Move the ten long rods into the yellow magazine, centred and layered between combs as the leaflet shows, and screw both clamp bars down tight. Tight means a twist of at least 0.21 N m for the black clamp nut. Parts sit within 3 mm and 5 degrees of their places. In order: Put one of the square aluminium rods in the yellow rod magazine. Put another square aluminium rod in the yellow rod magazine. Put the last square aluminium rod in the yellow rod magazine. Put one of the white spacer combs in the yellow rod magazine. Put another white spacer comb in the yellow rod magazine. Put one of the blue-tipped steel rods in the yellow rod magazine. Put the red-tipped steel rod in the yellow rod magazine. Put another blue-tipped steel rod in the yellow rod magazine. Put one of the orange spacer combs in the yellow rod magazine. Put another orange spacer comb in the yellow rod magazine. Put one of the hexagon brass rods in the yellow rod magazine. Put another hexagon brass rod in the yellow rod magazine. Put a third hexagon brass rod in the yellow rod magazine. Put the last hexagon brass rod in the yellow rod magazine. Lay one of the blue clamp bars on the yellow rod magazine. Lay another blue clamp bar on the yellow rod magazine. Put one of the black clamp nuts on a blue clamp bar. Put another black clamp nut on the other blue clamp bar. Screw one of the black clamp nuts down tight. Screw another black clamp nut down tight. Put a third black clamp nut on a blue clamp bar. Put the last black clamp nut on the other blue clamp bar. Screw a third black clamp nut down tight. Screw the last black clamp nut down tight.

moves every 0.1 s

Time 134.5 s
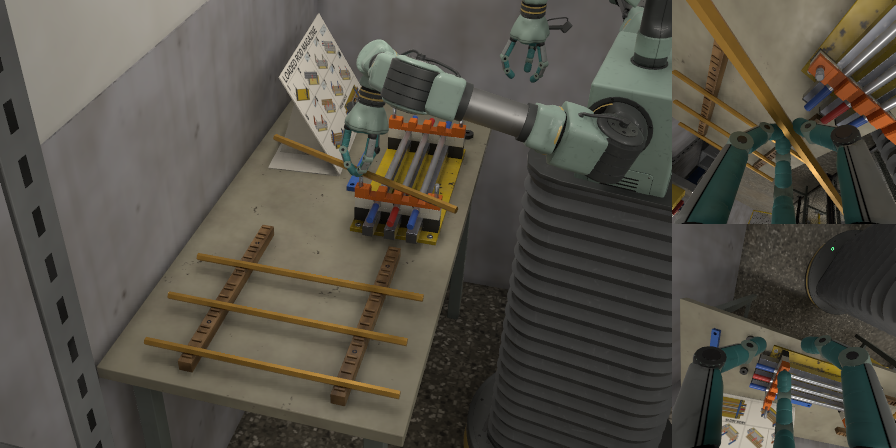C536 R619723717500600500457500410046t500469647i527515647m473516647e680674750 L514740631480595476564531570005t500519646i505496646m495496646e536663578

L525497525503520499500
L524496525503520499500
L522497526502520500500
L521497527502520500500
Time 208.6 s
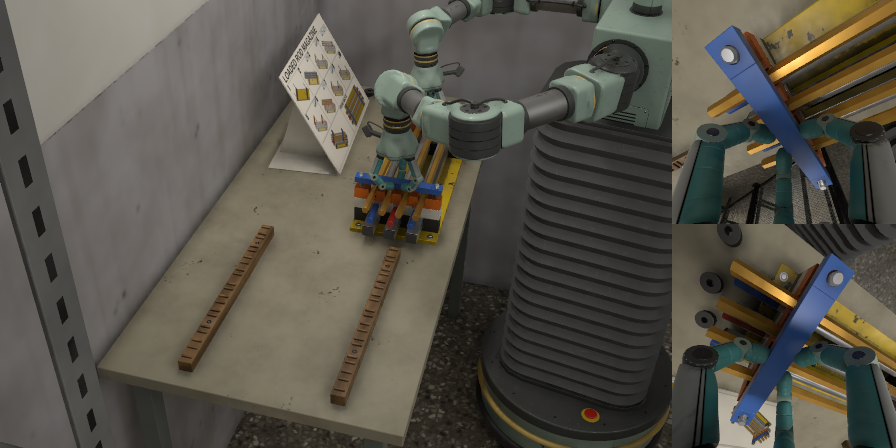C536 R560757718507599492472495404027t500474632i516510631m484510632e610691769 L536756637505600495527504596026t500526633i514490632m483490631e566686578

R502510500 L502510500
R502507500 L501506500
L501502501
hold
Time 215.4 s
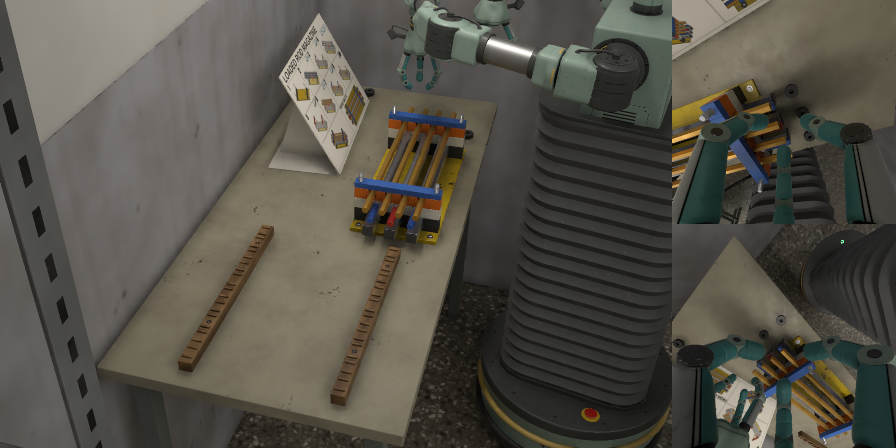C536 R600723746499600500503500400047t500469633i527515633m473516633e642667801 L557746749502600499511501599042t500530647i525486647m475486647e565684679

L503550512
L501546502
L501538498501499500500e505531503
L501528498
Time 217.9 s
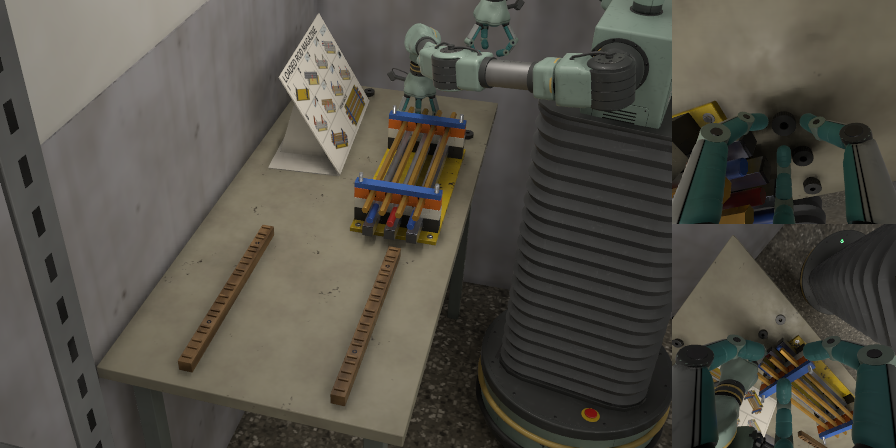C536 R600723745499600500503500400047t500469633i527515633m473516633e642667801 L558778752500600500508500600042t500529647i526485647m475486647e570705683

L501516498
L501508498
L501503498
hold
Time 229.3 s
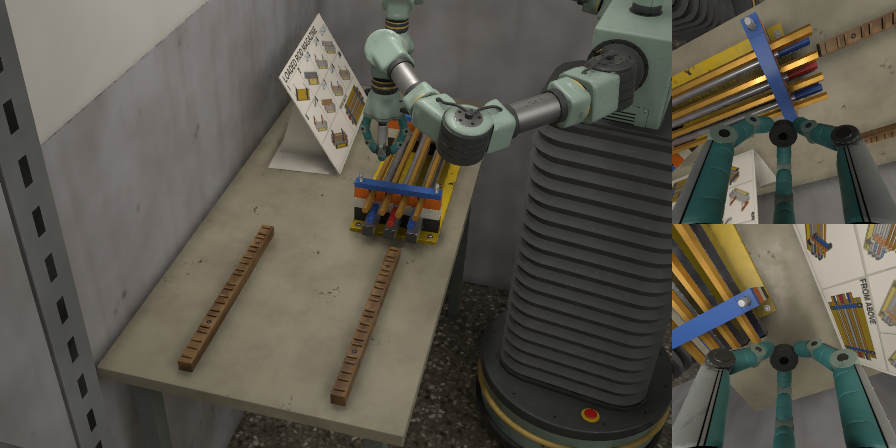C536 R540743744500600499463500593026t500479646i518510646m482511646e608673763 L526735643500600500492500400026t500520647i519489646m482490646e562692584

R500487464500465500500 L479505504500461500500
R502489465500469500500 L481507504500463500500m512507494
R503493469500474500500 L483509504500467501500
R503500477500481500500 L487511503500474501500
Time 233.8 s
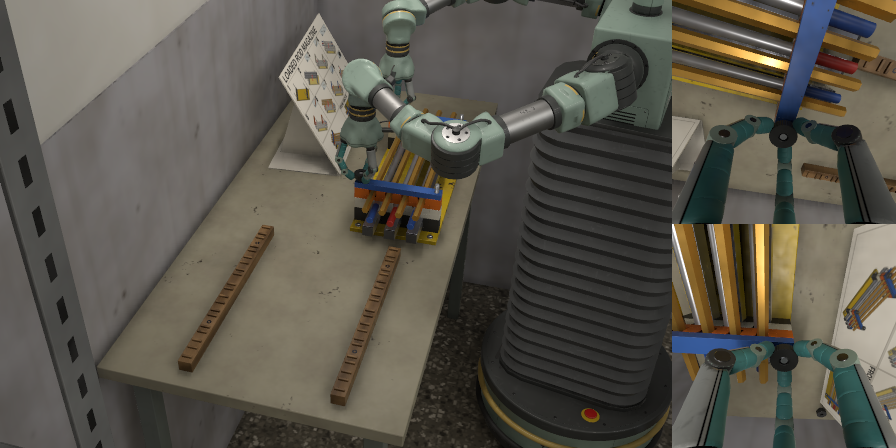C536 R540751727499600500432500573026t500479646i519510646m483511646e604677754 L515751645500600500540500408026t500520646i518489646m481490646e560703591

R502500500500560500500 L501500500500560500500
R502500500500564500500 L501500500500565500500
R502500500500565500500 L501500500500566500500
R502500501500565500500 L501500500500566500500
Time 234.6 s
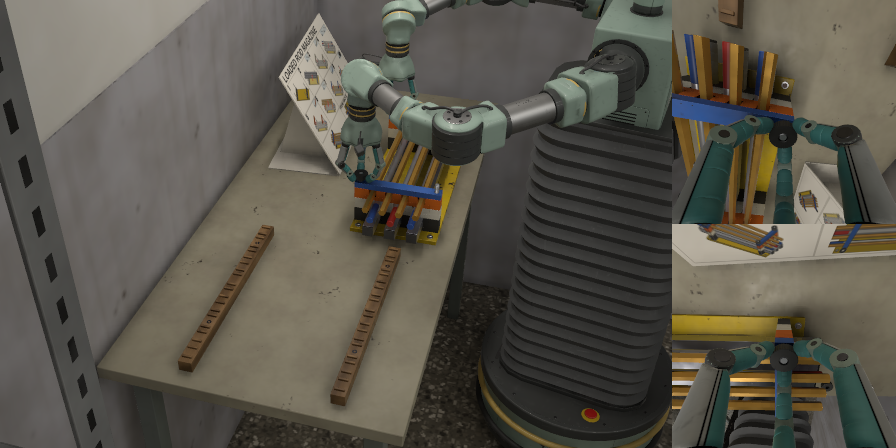C536 R540752726500600500578500563026t500479646i519510646m482510646e604679754 L515752645500600501406500467026t500520646i518488646m481490646e560695590

R502500502500566500500 L501500501500566500500
R502500502500565500500 L501500501500566500500
R502500502500565500500 L501500501500566500500
R502500502501565500500 L501500501500565501500t501489496i488511493m514506494
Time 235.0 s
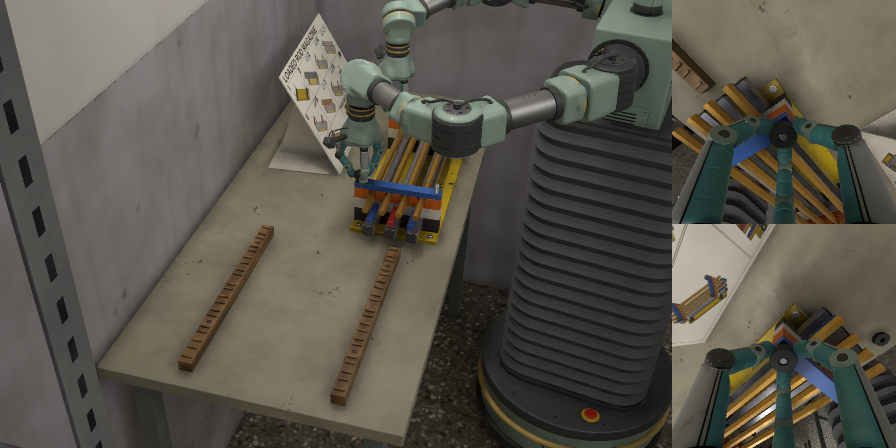C536 R540752727500600500599500485026t500479646i518510646m482510646e604679754 L515752645500600501412500547026t500520646i518488646m481490646e559691590

R502500502500566500500 L501500501500565501500
R502500501500566500500 L501500501500566501500
R502500502500566500500 L501500501500566501500
R502500502500565499500e499508497 L502500501500566500500
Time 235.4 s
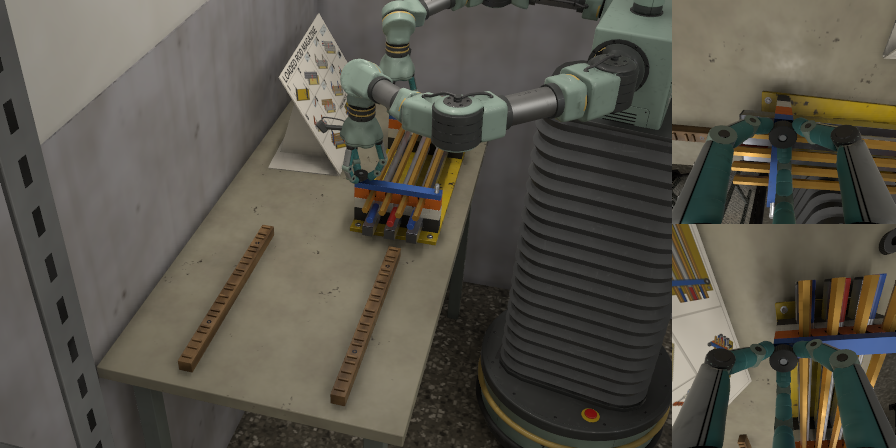C536 R540752727500600500555500417026t500479646i518510646m481510646e604680754 L515752645500600501476499597026t500520646i518488646m481490646e559688590

R503500501500565500500 L502500500500565500500
R503500501500566500500 L501500500500566500500
R503499501500566500500m513492494 L501500501500566501500
R503500501500558500500t500508497i491494495m510494495 L502500501500558501500t500492497i491509496m511504496
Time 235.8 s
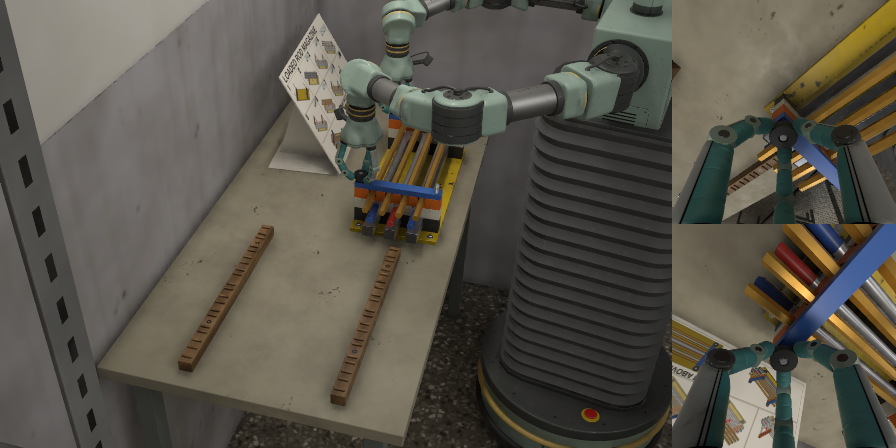C536 R540752726500600500476500403026t500479646i518511646m481511646e604682755 L516752645501600501555499584026t500520646i518489646m481490646e559685590

R503499501500519500500t500502499i497498499m504498499 L502500501500519501500t500497499i497503499m504501499
R503499501500475500500t500499500i501500500m499500500 L501500500500476500500t500501500i501500500m499500500
R502499501500445499500t500497500i502501500m498500500 L501500500500445500500t500502500i502499500m498499500
R502499501500435500500t500496500i503501500m498501500 L501499500500435500500t500503500i502498500m497499500
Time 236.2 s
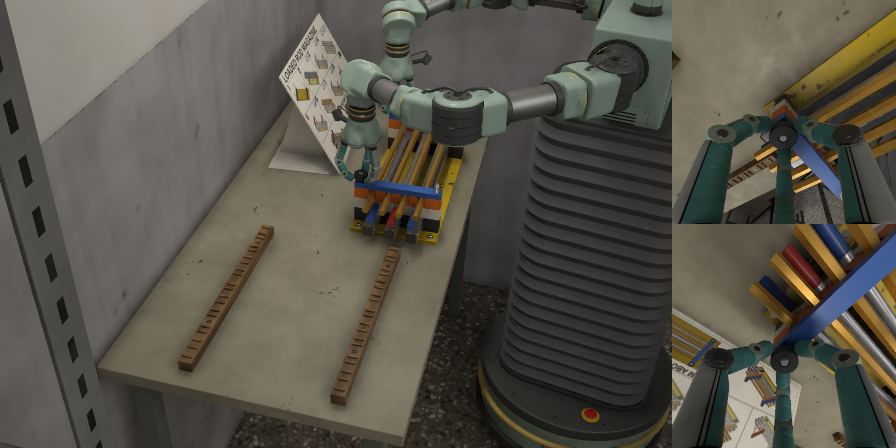C536 R540752727501600500504500400031t500477646i519512646m478511647e604682755 L515752645500600501530499596031t500522647i520488646m479488647e559686590

R502498500500434500500 L501498500500434500500t500503500i502498500
R502496500500434500500i502501500 L502497500500434500500m498499500
R502497500500435500500 L502497500500435500500t500503500i501500500
R502497500500435500500 L502497500500434500500i501500500
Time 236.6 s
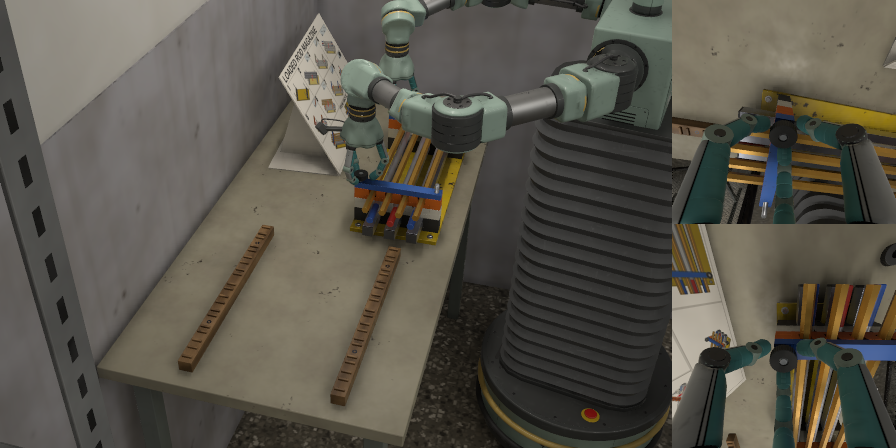C536 R540752727501600500577500436035t500474646i521513646m478512647e604680754 L515752645500600501449499586036t500526647i522486646m477487647e559688589

R502498500500435500500i501500500m499501500 L501498500500435500500m500499500
R502497500500434500500t500499500i501500500 L501498501500434500500i501500500
R502498501500434500500i501500500 L501498501500435500500
R502498501499434500500 L502498501500435500500
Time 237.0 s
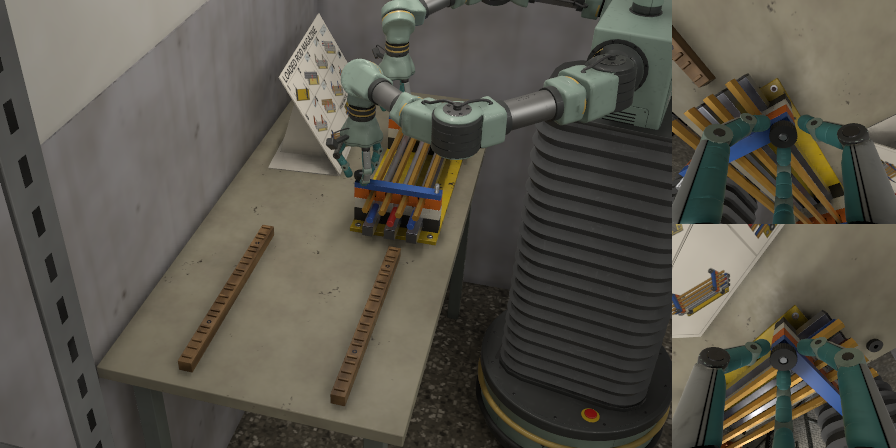C536 R540751727501600501599499514037t500474646i522513646m477513647e604679754 L515752645500600501402499520037t500527647i523486646m477487647e560692589

R502499501500435500500 L502498500500435500500
R502499501500435500500 L502498500499434500500
R502499500500435500500 L502498500500434500500
R503498500499434500500 L502499501500434500500
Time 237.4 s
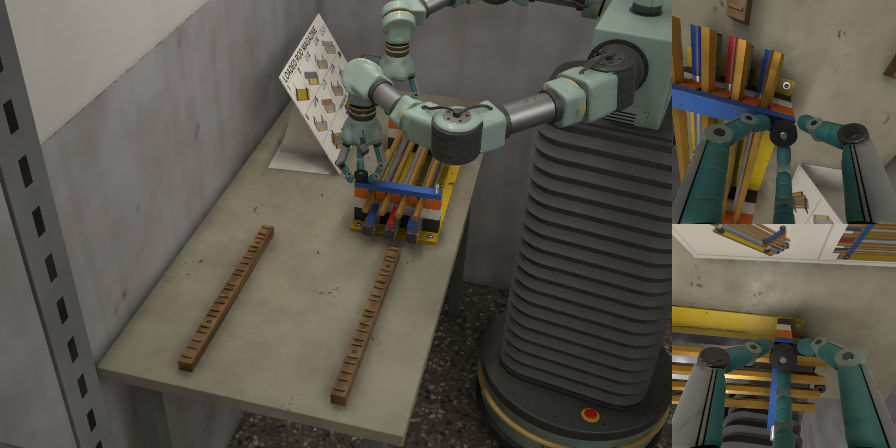C536 R540751727500600501556499583037t500473646i523513646m477513647e604678754 L515751645499600500420500440037t500527647i523486646m477487647e560695589

R502498500499434500500 L502499501500435500500
R502498501500434500500 L501499501500435500500
R502499501500435500500 L501498500500435500500
R502499500500435500500t500503500i497498500m504498500 L501498500500434500500t500496500i497502500m504502500
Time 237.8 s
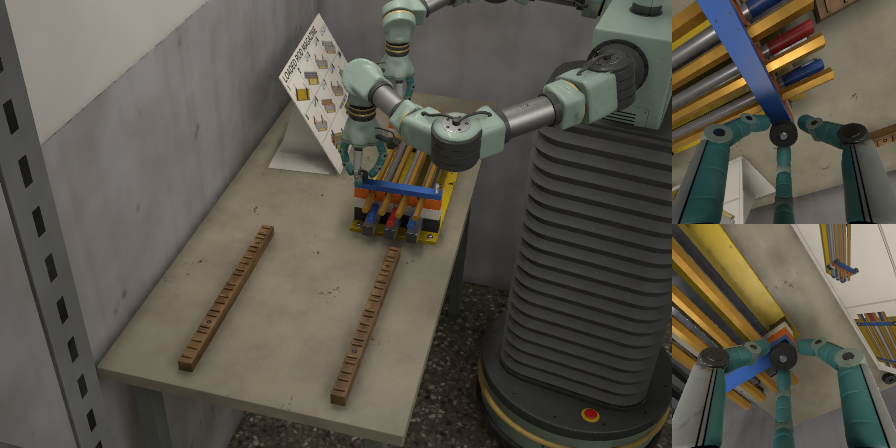C536 R540751727500600500476500597037t500474646i523513646m477513647e604677754 L515751645500600500490500401037t500526647i523486646m477487647e560699590

R502499500500435500500t500504500i496498500m505498500 L502498500500434500500t500495500i496503500m504503500
R502498500500438500500i496498500m505498500 L502499501500438500500t500495500m504503500
R503498501500457500500t500504500i496498500m505497500 L502499501500458500500t500495500i496503500m504503500
Rt500499500i500499500m501499500 L501498501500480500500t500499500i499500500m501500500
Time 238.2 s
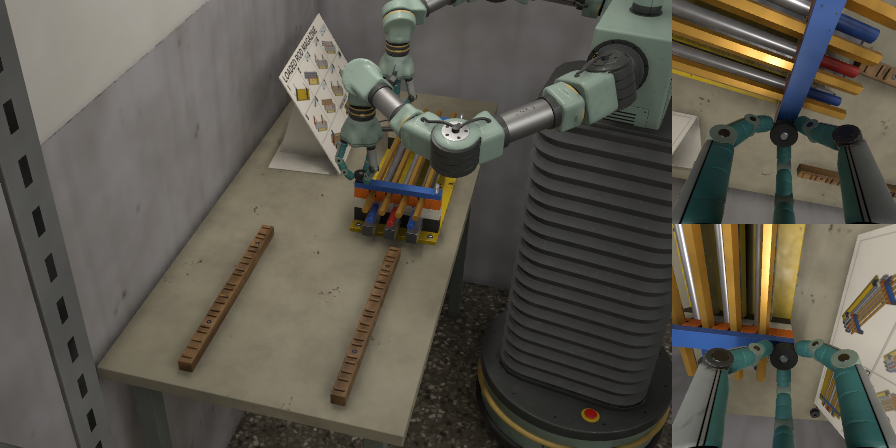C536 R540751727500600500421500561029t500477647i519512647m481511647e604676754 L515751645500600500554500416028t500522647i520489647m481489647e560703591

Rt500503499i495496498m506497497 Lt500495497i494502497m506503497
Rt500508496i489492494m511495494 Lt500491496i489505495m511507495
Rt500511496i486490493m514493493 Lt500488495i485507493m513509493
R502499500500504500500 L502498500500504500500
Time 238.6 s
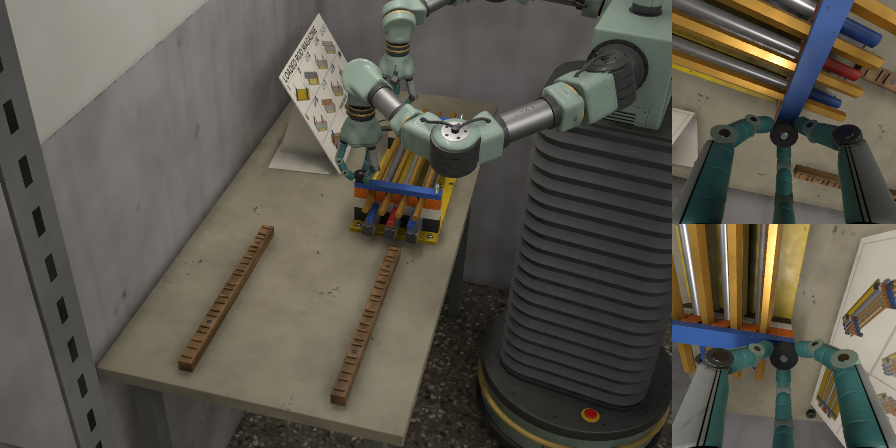C536 R540751727500600500420500560027t500478646i519512646m482509646e604676754 L515752645500600500556500417026t500521647i519490646m482490646e560703591

R503499500500522500500m513494494 L502498500500522500500i487507494
R503499499500543500500 L502498500500543500500
R503499499500557500500 L501498500500558500500
R502499499500562501500 L501498500500562500500
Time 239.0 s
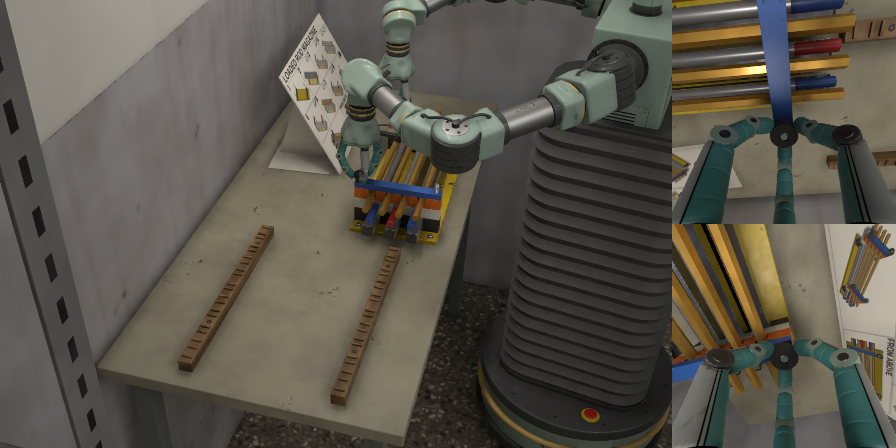C536 R540751727500600500462500592026t500479646i520510646m484511646e604677754 L515752645500600499505499400026t500521646i518489646m482491646e560700591

R502499499500563501500 L501498500500563500500
R502498499500563501500i485493493m511491494 L501498500500563500500
R502498500500563500500e498508497 L501498500501563500500i489509494m514506493
R502499500500563500500 L501498500501562500500
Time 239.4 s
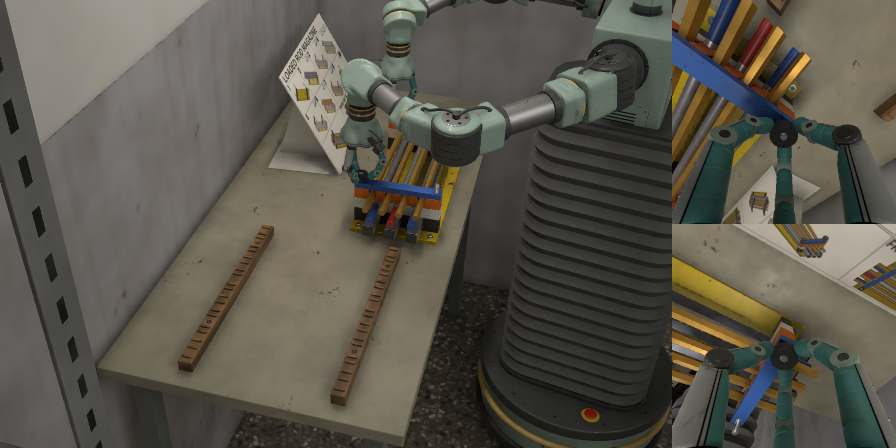C536 R540751726500600501540499592026t500479646i519510646m483511646e604677754 L515752645500600500432500427026t500521646i518489646m482490646e560696590

R502499500500563500500 L501498500500562501500
R502499500500562500500 L501498500500563501500
R502499500500562500500 L501498500500563501500
R501499500500563501500 L501498500500563500500
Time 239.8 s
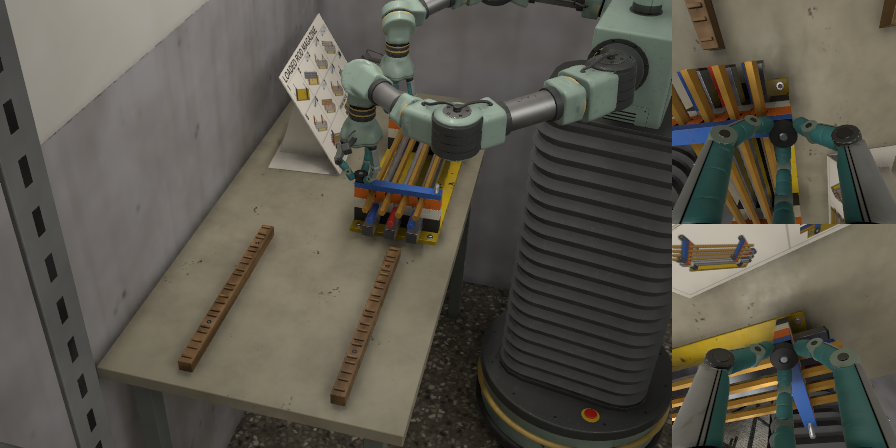C536 R540751726501600500593499536026t500478646i519510646m483511646e604679754 L515752645500600500400500498026t500520646i518489646m482489646e560693589

R501499500500563500500 L501498500500563500500
R501498500500563500500 L501498500500563500500
R501499500500563500500i485494493m511491494 L501498500500562500500
R501499500501563500500 L501498500500562500500
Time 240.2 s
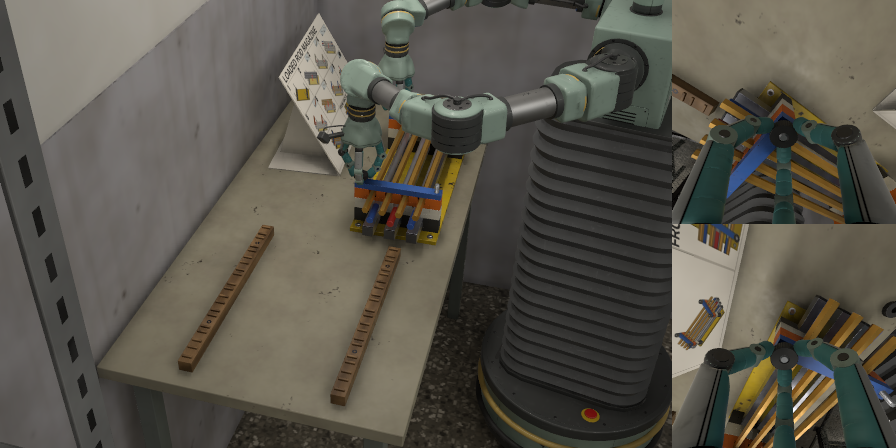C536 R540751726501600500591499458026t500479646i519510646m483511646e604680754 L515752645500600500428500570026t500520646i518489646m482489646e559689589

R502499501501563500500 L501498500500563501500
R502499501500563500500 L501498500500563501500
R502499501500563501500 L501498500500563500500
R502499501500563500500 L501498501500563500500
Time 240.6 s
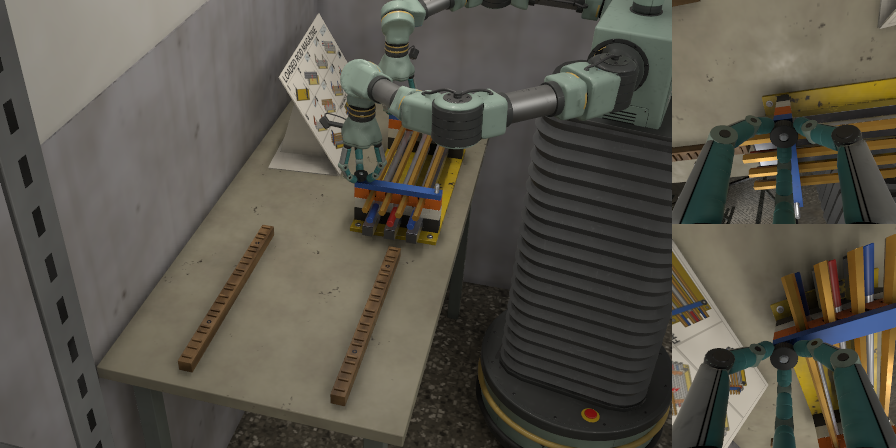C536 R539751726500600500533500406026t500478646i519510646m483510646e604681754 L515752645500600500500500600026t500521646i518489646m481490646e559686590

R502499501500562500500 L501498501500563500500
R502499501500563500500 L501498501500563500500
R502498501500563500500 L501498501500563500500i490510494
R502498501500556500500t500507497i489495495m508494496 L501498501500555500500t500492497i492508496m511505496
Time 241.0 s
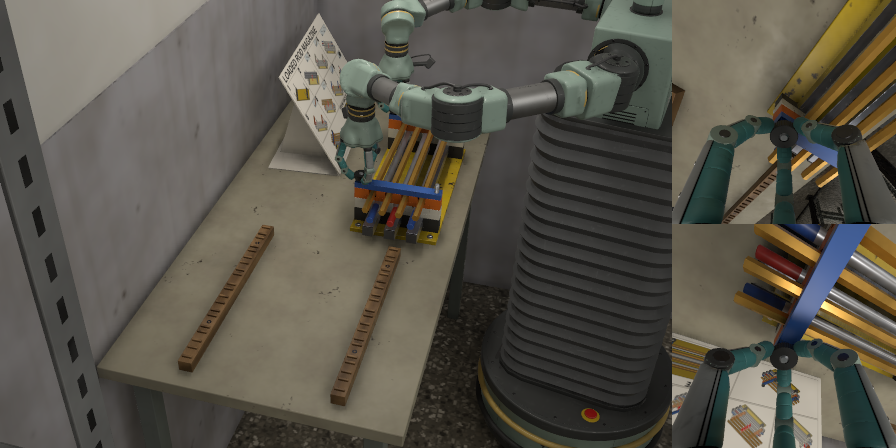C536 R539751726501600500456500410026t500478646i519510646m483510646e604682754 L515752645501600500572499570026t500521646i518489646m482490646e559684590

R502498501500518500500t500502499i496498499m503498499 L501498501500517501500t500497499i497502499m504502499
R502498500500475500500t500499500i501500500m499500500 L501498501500475500500t500501500i500499500m499500500
R502498500500445500500t500498500i502501500m498501500 L501498500500445500500t500502500i502498500m498499500
R502498500500437500500t500497500i503501500m498502500 L501498501500436500500t500503500i503498500m497498500
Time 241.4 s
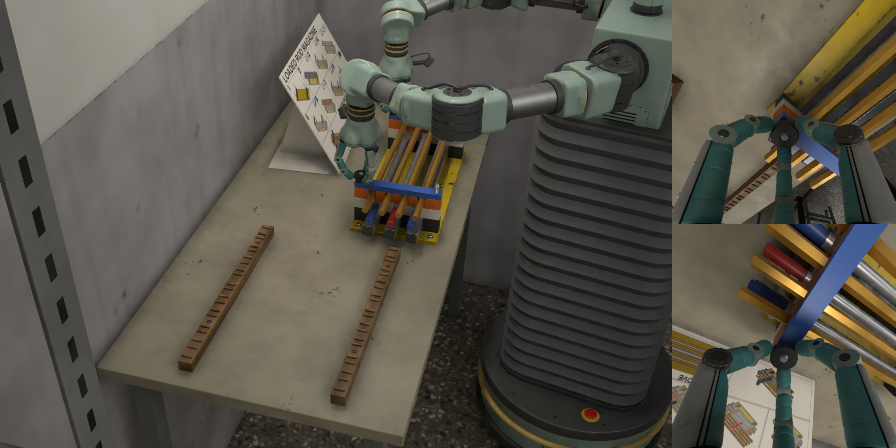C536 R539751726501600500483500401031t500476646i521512647m480511647e604682754 L515752645501600500549499587031t500524647i520488646m479488647e559684590

R503499501500436500500 L502498500500435500500i503498500
R503498500500436500500t500499500m498502500 L503498501500435500500i502499500
R503498500499435500500t500499500i501501500m497501500 L502498500500435500500t500502500
R503498500499435500500 L502498500500435500500i501500500m499499500
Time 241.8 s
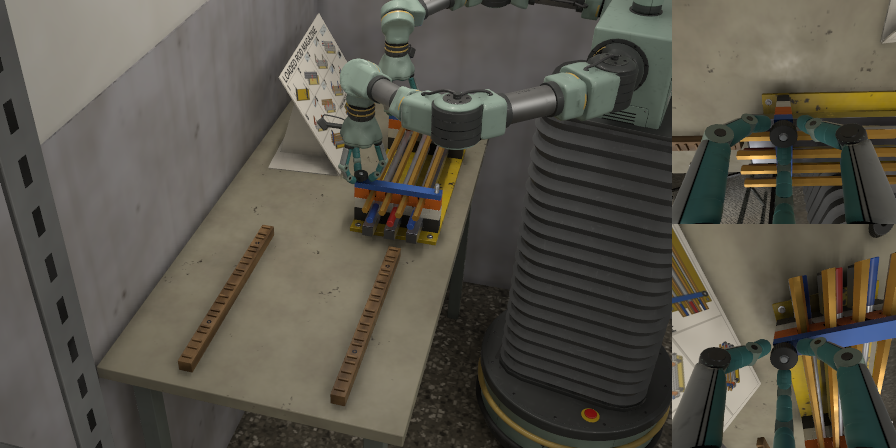C536 R540751726501600500560499420036t500474646i522513647m478513647e604680754 L515752645500600501469499595035t500526647i522487646m478487647e559687590

R502498501500436500500i501501500 L502498500500435500500
R502498501500436500500 L502498500500435500500
R502498500500436500500 L502498501499435500500
R502499500500436500500 L502498500499435500500
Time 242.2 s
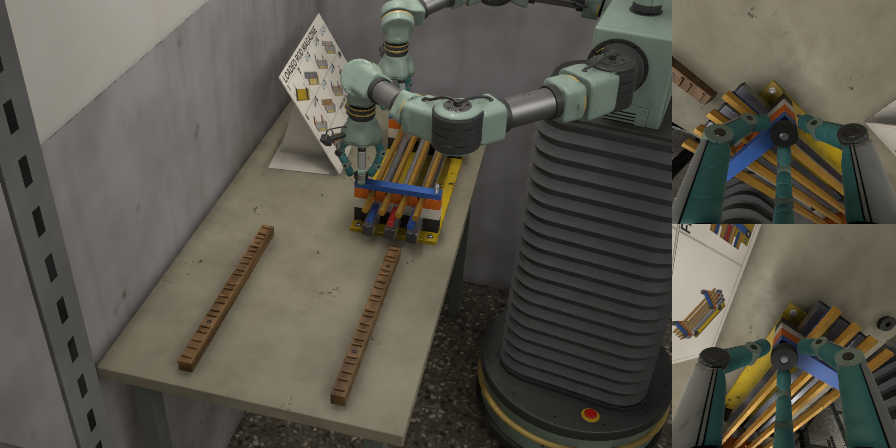C536 R540751726501600501599499489037t500474646i523513647m477513647e604679753 L515751645500600500409500541037t500527647i523487646m477487647e560690589

R503499500500436500500 L502498501500435500500
R503499501500436500500 L502499500500435500500
R502498501499435500500 L501499501500435500500
R502498500499435500500 L501498501500436500500
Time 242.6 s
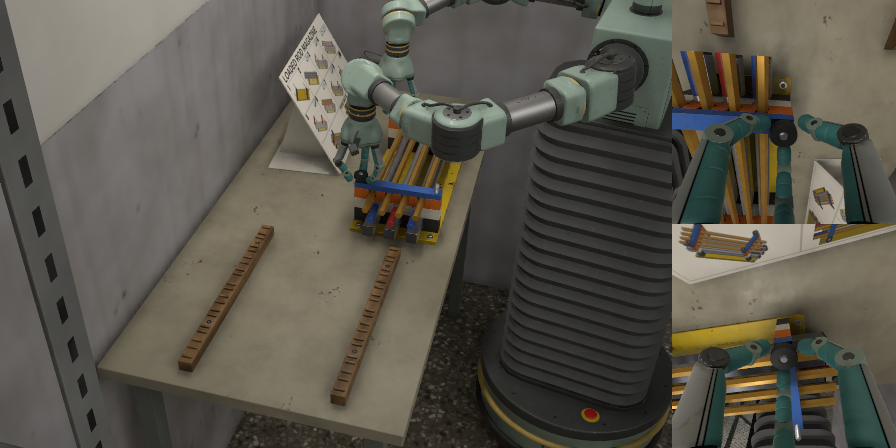C536 R540751726500600501575499566037t500474646i523513647m477513647e604678753 L515751645500600500408500461037t500527647i523487646m477487647e560693589

R502499501499436500500 L501498501500436500500
R502499501500436500500 L502498500500435500500
R502499501500436500500 L502499500499435500500
R502498500500436500500 L502499500499435500500
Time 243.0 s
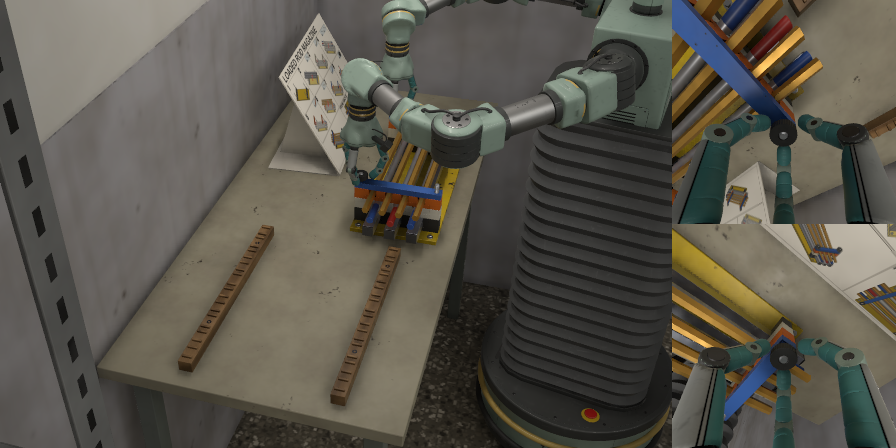C536 R540751727500600501504499600037t500474646i523513647m477513647e604677753 L515751645500600500467500406037t500527647i523487646m477487647e560697590

R502498500500436500500 L501498501500435500500
R502498500500436500500t500503500i496498500m504498500 L502498501500435500500t500495499i497502500m504503499
R502499500499435500500t500504500i495497500 L502498501500435500500t500494499i496502500m505503499
R503499500499439500500t500504500m505498500 L502499500500439500500t500494500i496502500m505503500
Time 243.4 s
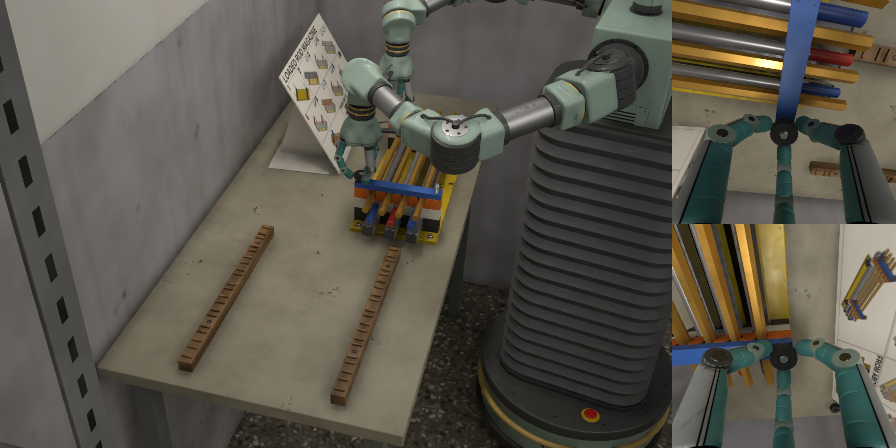C536 R539751726500600500429500571031t500477646i520512647m479512647e604676753 L515751645500600500547500412030t500523647i520488647m480489646e560701591

R503499501500458500500t500504501i495497500m501500500 L501499500500458500500t500501500i496502500m504502500
Rt500499501i495497500 Lt500498499i497502499m502501499
R502499501500495500500t500503498i495497497m506497497 Lt500494497i493504496m506504496
Rt500507497i491494495m510494496 Lt500491496i491505495m508505495
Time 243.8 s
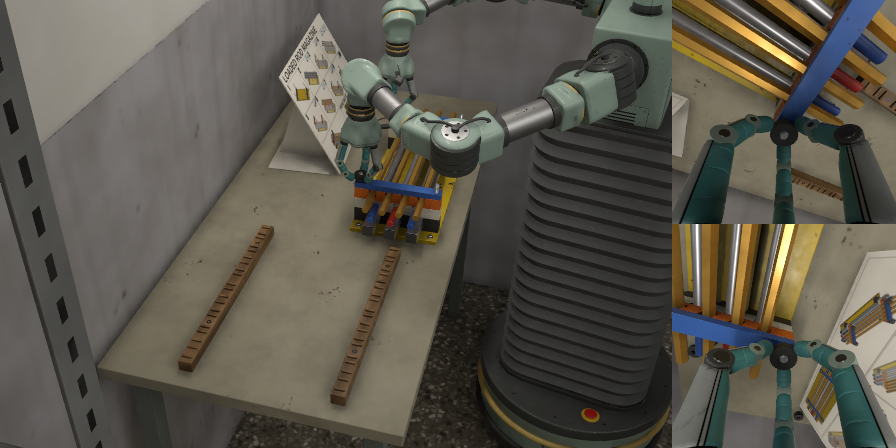C536 R539751726500600500413500549028t500478646i518511647m481511646e604676753 L515752645501600500569499427027t500522646i519490646m482489646e560703591

Rt500508496i491494494m510494495 Lt500492497m507505496
Rt500507497m509495496
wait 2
Ri491493495 L501496500
hold
Rt500507497i490493495m509494496
Rt500508497m510494496 Lt500492497i490505496m507506497
Lt500491496i488506495m509507496
Ri489492495 Lt500490496i487506494m510508495
R502498500500512500500t500509496 L502497500500512500500
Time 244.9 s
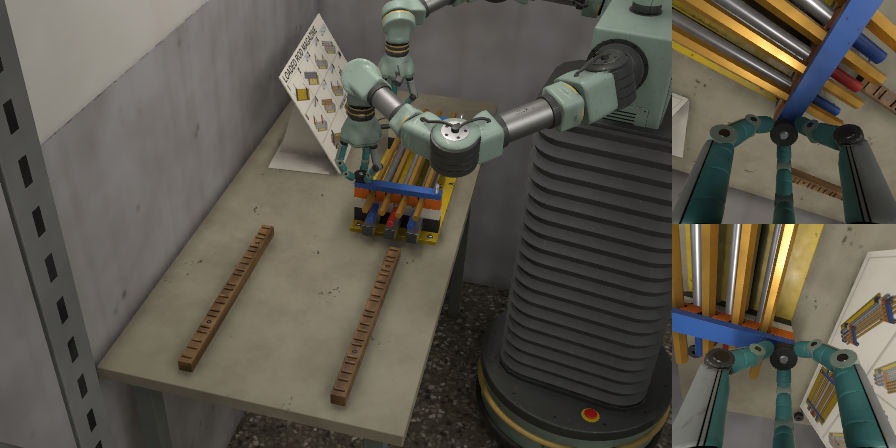C536 R540751727500600500413500550026t500478646i518510646m482510646e604676753 L515752645500600500568499427026t500522646i519490646m483490646e560703591

R503498500500533500500m511494495 L502497501500533500500
R503498500500552500500i488492494m511493495 L502497501500551501500i487507494
R503498500500561501500 L501497501500560501500
R502498500500563501500t500510496i486493493m511491494 L501497500500562500500
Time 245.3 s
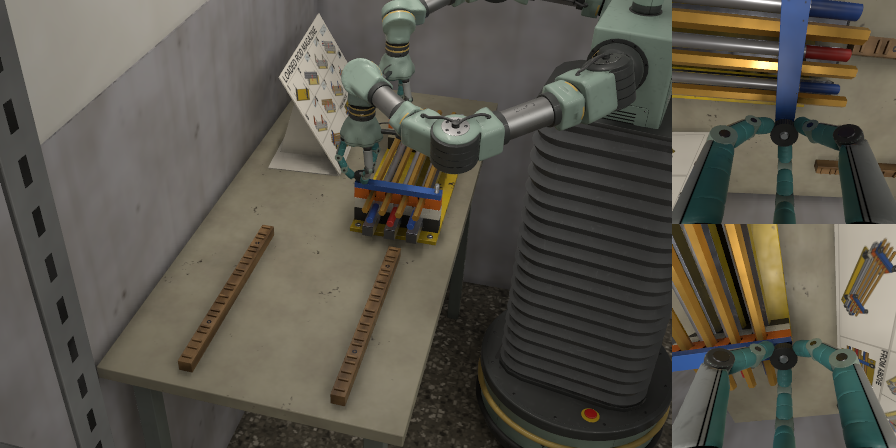C536 R540751727500600500451500587026t500479646i519509646m483511646e604677754 L515752645500600500522500402026t500522646i518489646m482491646e560700591

R502498500500563500500e499508497 L501497500500563500500
R502498500500562500500 L501497500500563500500i489508494m511506494
R502498500500562500500 L501497501500563500500
R502498500500563501500 L501497501500563500500
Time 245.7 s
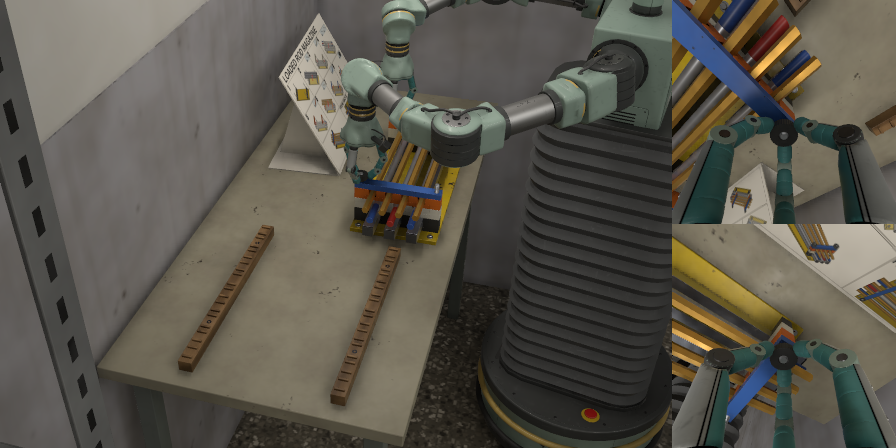C536 R540751727500600500528500596026t500479646i518510646m482511646e604678754 L515752645500600500445500417026t500521646i518489646m482490646e560696590

R502498500500563501500 L502497501500563500500
R502498500500563500500 L502497500501563500500
R502498500500563500500 L502497500500562500500
R502498500500563500500 L501497500500562500500
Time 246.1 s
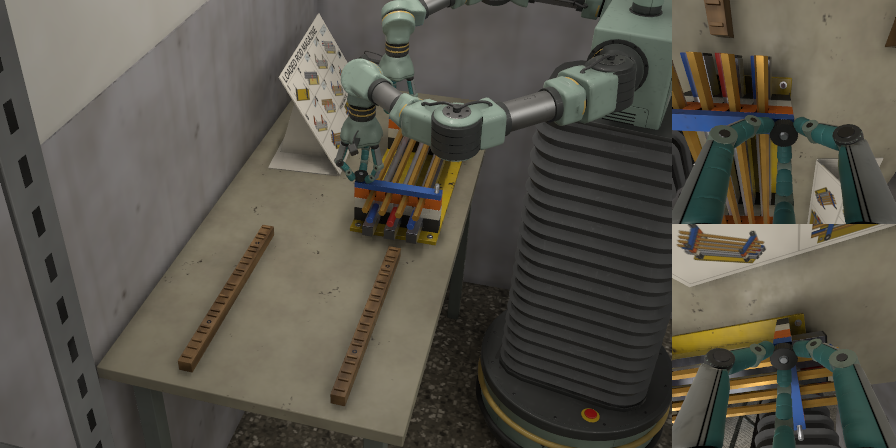C536 R540751726501600500589499547026t500479646i518510646m482511646e604679754 L515752645500600500402500481026t500521646i518489646m482490646e559692589

R502498500500563501500 L502497501500563501500
R502498500500563500500 L502497501501563500500
R502498500500563500500m510491495 L502497500501563500500i489509494m512507494
R502498500500563500500 L501497500500563500500
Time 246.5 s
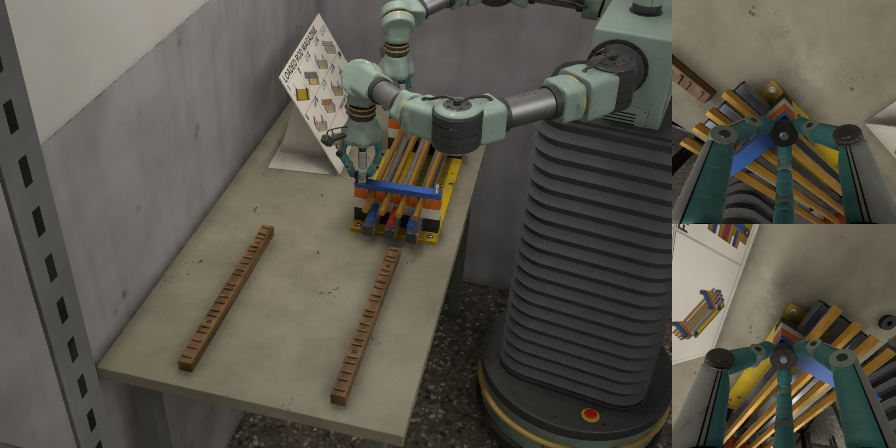C536 R540751726501600500595499469026t500479646i518510646m482511646e604680754 L515752645500600501418500557026t500521646i518489646m482490646e559689589

R502498500501562500500 L502497500500563501500
R502498500501562500500 L502497500500563501500
R502498500500563500500 L502497500500562500500
R502498501500563501500 L501497500500562500500
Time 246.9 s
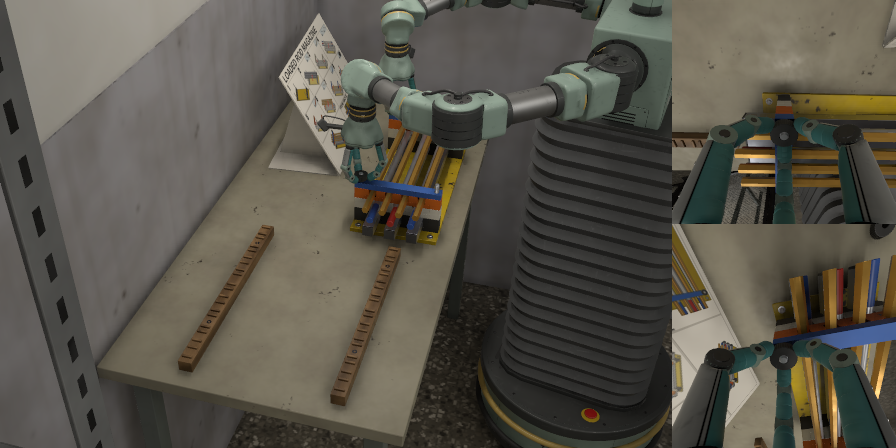C536 R540751726501600500544500410026t500479646i518510646m482510646e604680754 L516752645500600501484500599026t500521646i518489646m482490646e559686589

R502498501500563501500 L501497501500563500500
R502498501500563500500 L501497500500563500500
R502498500500563500500e498511497 L501497500500563500500
R502498500500539500500t500505498i493496497m505495498 L501497500500539500500t500495498i495505497m506503497
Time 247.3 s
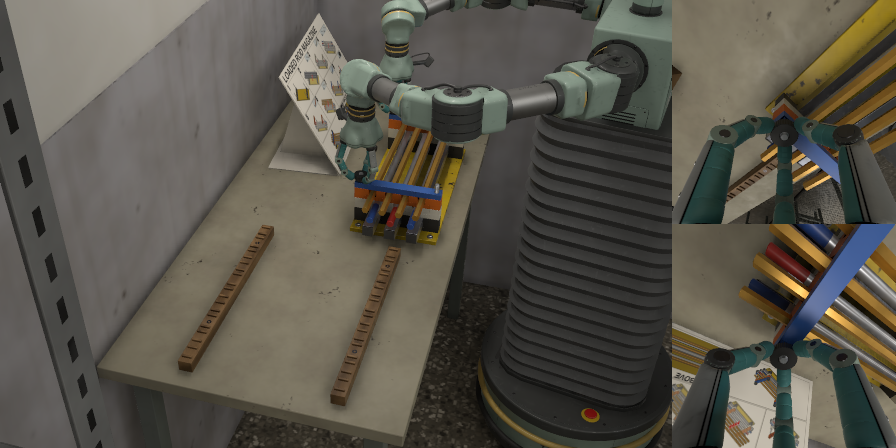C536 R540752726501600500466500406026t500478646i518510646m482510646e604682755 L515752645501600500559499580026t500522646i518490646m482491646e559684590

R503498501500497500500t500501500i500500501m500501500 L502497500500497500500t500499500i500499500m500499500
R503498501500459500500t500499500i501501500m499501500 L502497500500459500500t500501500i501499500m499499500
R502498501500441500500t500498500i502501500m498502500 L502497500500441500500t500502500i502498500m498499500
R502499500500437500500t500496499i503501499m498502499 L502498501500437500500t500503500i502498500m497499500
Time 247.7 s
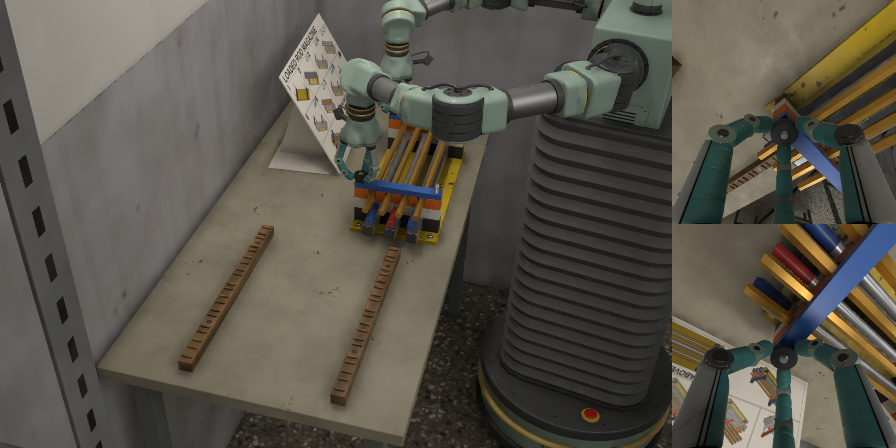C536 R540751727501600500493500400031t500477647i520512647m480511647e604682755 L515751645501600501535499594031t500524647i520488646m480489646e559684590

R502499500500437500500 L502498501500437500500
R502498500500437500500t500499500i503501500m498501500 L502498501500437500500i502499500
R502498500500437500500t500500501i502501500 L502498500499437500500m499499500
R502498500500438500500t500500501 L502498500499437500500i502500500
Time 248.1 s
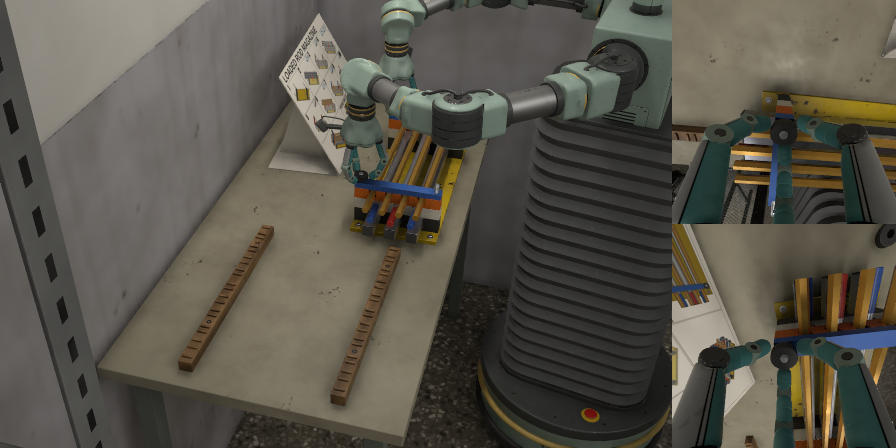C536 R539751726501600500567500426036t500474646i523512647m478513646e604681754 L515751645500600501457499590035t500526647i522487646m478488646e559687589

R503499501500438500500t500499500 L502498501500437500500t500501500
R503498501500438500500t500499500i500501500m499500500 L502498501500437500500
R502498501500437500500 L502498501500437500500m499499501
R502498501500437500500 L501498500499438500500
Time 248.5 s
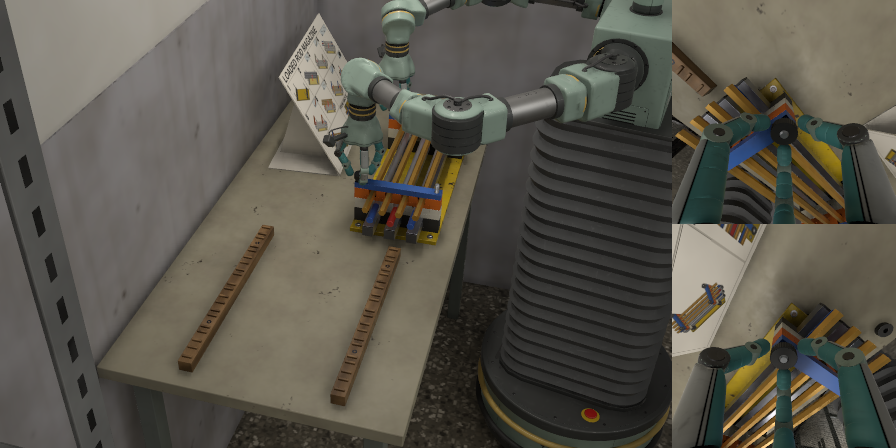C536 R540751726501600501600499496037t500473646i523513647m477513646e604679754 L515751645500600501405500532037t500527647i523487646m477487646e560690589

R502498500500437500500 L501498501500438500500
R502498500499438500500 L501499500500437500500
R502499500499438500500 L502499500500437500500
R502499501500437500500 L502499500500437500500
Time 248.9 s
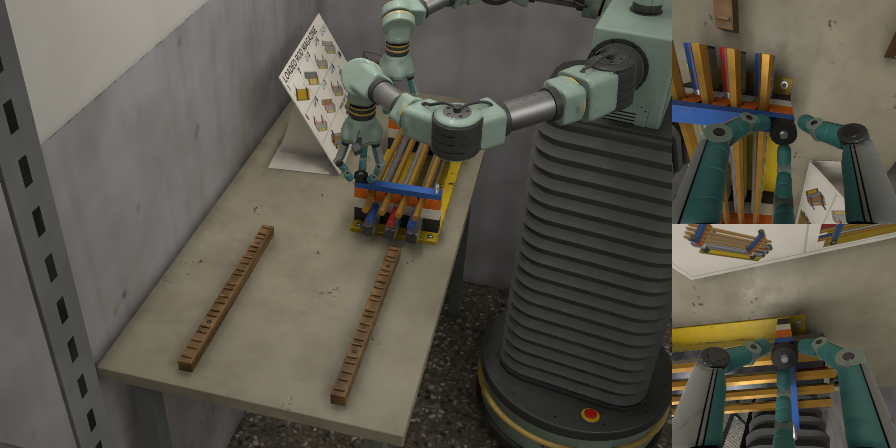C536 R540751726500600500573500569037t500473647i523513647m477513646e604678754 L515751645500600500411500454038t500527647i523487646m476487647e560693589

R503499501500437500500 L502498501500437500500
R503498500500437500500 L502498501500437500500e498513506
R502499500500438500500 L502498501500437500500
R502499501500438500500 L502499500500437500500
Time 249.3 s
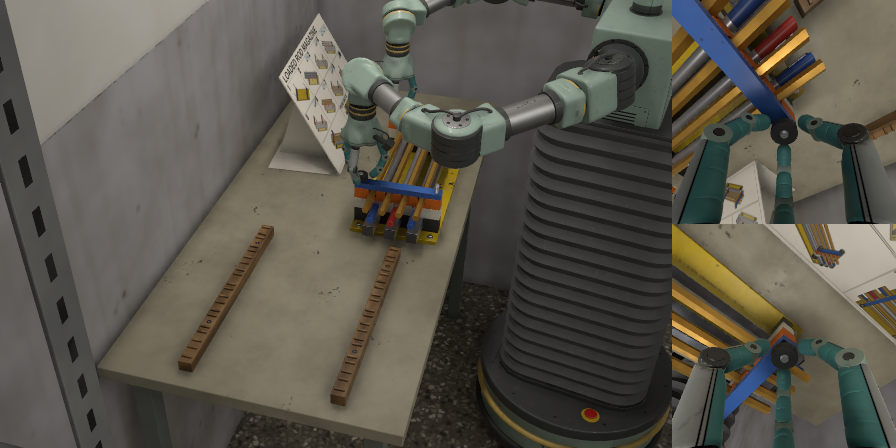C536 R540751726500600501501499600037t500473647i523513647m477513646e604677754 L516751645500600500471500404038t500527647i523487646m476487647e560697590

R502498501500437500500 L501498500500438500500
R502498501500437500500t500505500i496497500m504498500 L501498500500438500500t500495500i496502501m505503500
R502498500500437500500 L501498501500437500500
R502499500500450500500t500505500i496497500m504498500 L502499501500449500500t500495500i495502500m506503500
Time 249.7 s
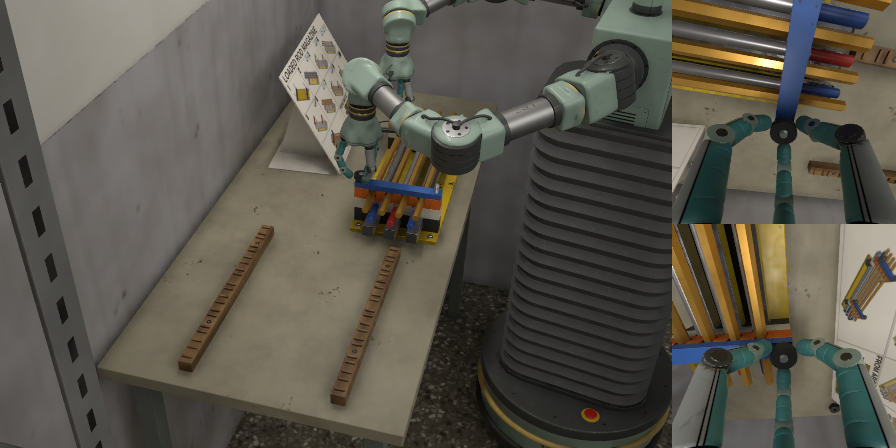C536 R540751727499600500437499577033t500476647i521512647m479512646e604677754 L515751645500600500539500408033t500524647i522488647m478488647e560701591

R502499500500471500500i496498500m504498500 L502499501500470500500t500497500i494503500m506503500
R502499501500489500500t500502499i498499499m503499499 Lt500497499i496502499m503502499
Rt500506498i493496497m508496497 Lt500494497i492504496m508505495
Rt500510496i488493494m512493494 Lt500491496i489506494m511507493
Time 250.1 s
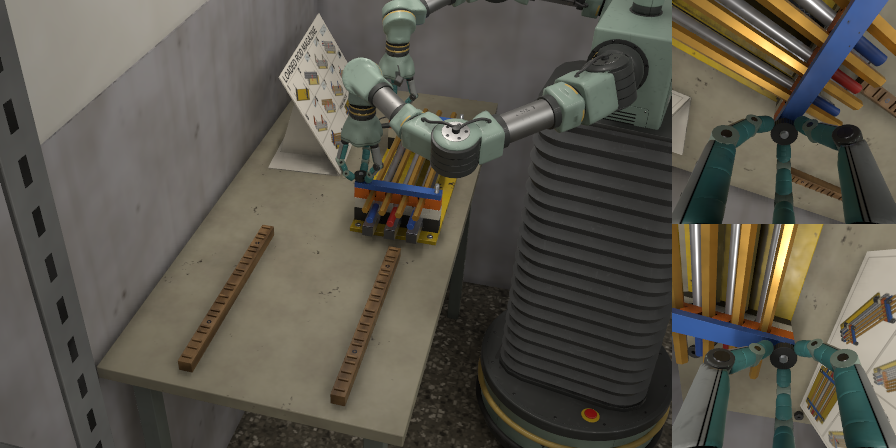C536 R539751726499600500413499550028t500478647i519511647m481511647e604677753 L515751645500600500570500428027t500522647i519490647m481489647e560703591

Rt500512495i487492493m513493493 Li490505495
Rt500508497i492495496m509495496
R503498500500504500500 L501497500500504500500i490505495m511507495
R503498500500522500500m508495496 L501497500500522500500
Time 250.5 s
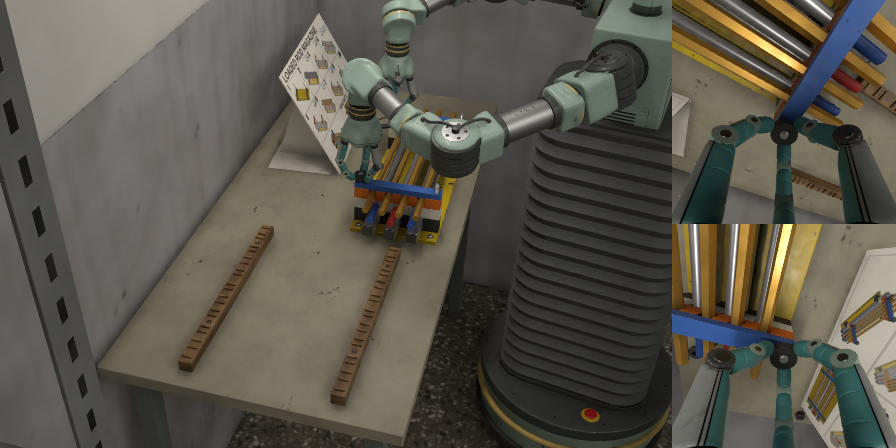C536 R540751726500600500415500553027t500478647i519510646m482511646e604677753 L515751645500600500567500426026t500521647i518490647m481490647e560703591

R503498501500543500500 L502498501500543500500i489506495
R502498501500558500500 L502498501500558500500t500491496
R502498501500562501500 L502498501500562500500t500490496i488507494m513508494
R503498500500563501500t500508496i489495495m509493495 L502498501500563500500m514508493
